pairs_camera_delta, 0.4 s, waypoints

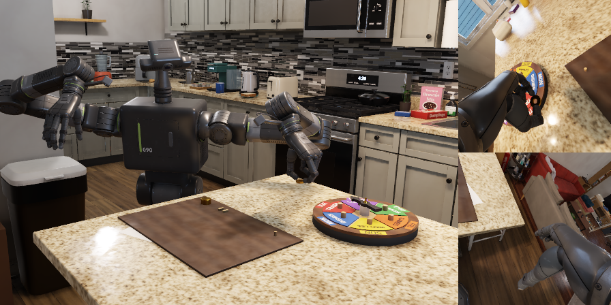R -468 -35 1359, -2 97 24, -20 23 -95, 96, tips 15 -12 123, 21 106 124, 4 106 125, -13 107 122, -28 104 102. L 198 82 1270, -2 97 24, -63 -20 75, 12, tips 17 -27 107, 17 -64 108, 6 -45 63, -10 -42 56, -22 -42 51. Base. Camera 484, 1 -97 -23

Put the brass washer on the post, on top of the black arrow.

R: position x=+0 y=+0 z=+0 | L: position x=+79 y=+3 z=-16 rotation rx=+0.4 ry=-32.1 rz=-8.2 grip=-12 thumb thumb_x=+0 thumb_y=-4 thumb_z=-2 index index_x=+1 index_y=+6 index_z=-3 middle middle_x=+0 middle_y=+1 middle_z=+0 ring ring_x=+0 ring_y=+0 ring_z=+0 little little_x=+0 little_y=+0 little_z=+0 | base forward=+0 left=+0 turn_left=+0.0
